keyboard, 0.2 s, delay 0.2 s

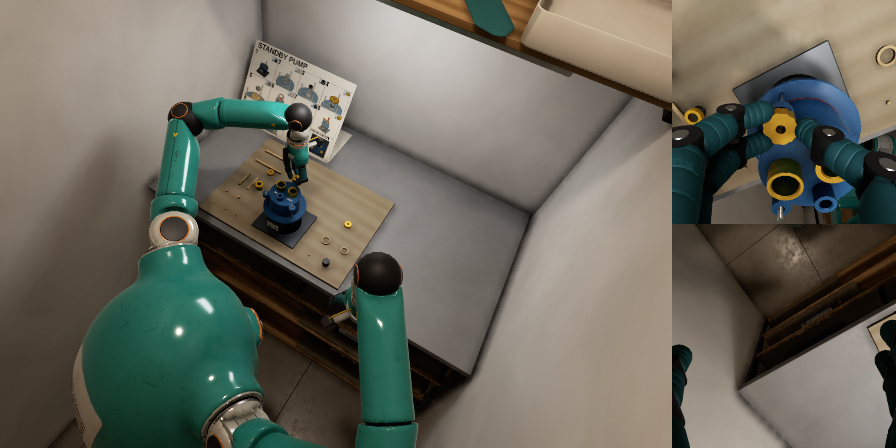R 123 786 295, 0 100 0, -49 0 87, 126, tips 0 -75 146, 12 74 147, -12 74 147. L -19 959 832, 0 100 0, 49 0 -87, 14, tips 0 16 145, 12 -15 146, -12 -15 146. Base. Camera 1145, 9 82 57, 99 -11 0

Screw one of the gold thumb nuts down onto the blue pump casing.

L> a1 w1 e25 x14
